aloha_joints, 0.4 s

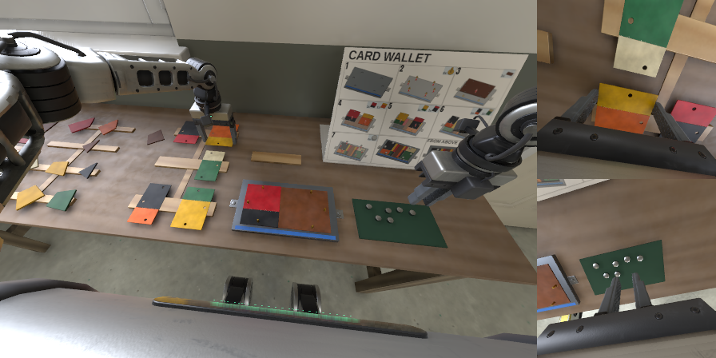R joints 72 78 -75 126 -95 90 -131, 338 -308 92, 0 0 -100, -2 -100 0, 21. L joints 91 28 -113 61 -79 71 -149, 565 218 18, 0 0 -100, 1 100 0, 93. Torso joints 330. Base. Head 5 54. Camera 113 7 433, 58 6 -81, 10 -100 0
[1.580, 0.484, -1.964, 1.073, -1.372, 1.235, -2.601, 0.85, 1.257, 1.356, -1.314, 2.202, -1.653, 1.567, -2.285, 0.19, 0.330, 0.000, 0.000, 0.000, 0.095, 0.943]

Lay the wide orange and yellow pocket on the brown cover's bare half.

[1.639, 0.498, -1.968, 1.123, -1.354, 1.272, -2.543, 0.80, 1.255, 1.356, -1.316, 2.203, -1.656, 1.564, -2.285, 0.19, 0.331, 0.000, 0.000, 0.000, 0.093, 0.942]
